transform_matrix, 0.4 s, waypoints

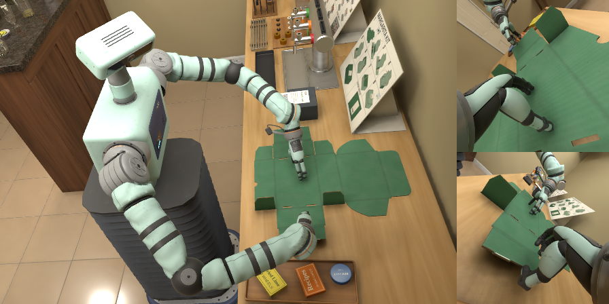R 503 -233 37, 5 17 -99, 25 95 17, 30, tips 13 9 91, 13 67 91, 5 37 62. L 502 44 14, 1 0 -100, -25 97 0, 70, tips 13 2 105, 18 -82 105, 4 -79 104. Base. Camera 490 -916 1116, -15 69 -71, 98 4 -18
right matrix: -0.967 0.252 0.045 0.503 0.256 0.953 0.165 -0.233 -0.002 0.171 -0.985 0.037; gripper: 0.030; thumb: 0.013 0.009 0.091; index: 0.013 0.067 0.091; middle: 0.005 0.037 0.062
left matrix: -0.968 -0.250 0.009 0.502 -0.250 0.968 -0.003 0.044 -0.008 -0.005 -1.000 0.014; gripper: 0.070; thumb: 0.013 0.002 0.105; index: 0.018 -0.082 0.105; middle: 0.004 -0.079 0.104
base: 0.000 0.000 0.000

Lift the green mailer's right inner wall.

right matrix: -0.967 0.253 0.042 0.504 0.256 0.952 0.169 -0.203 0.003 0.174 -0.985 0.062; gripper: 0.026; thumb: 0.015 0.013 0.089; index: 0.013 0.068 0.091; middle: 0.005 0.037 0.063
left matrix: -0.969 -0.249 0.002 0.502 -0.249 0.969 0.000 0.046 -0.002 0.000 -1.000 0.004; gripper: 0.073; thumb: 0.013 0.003 0.104; middle: 0.004 -0.082 0.105
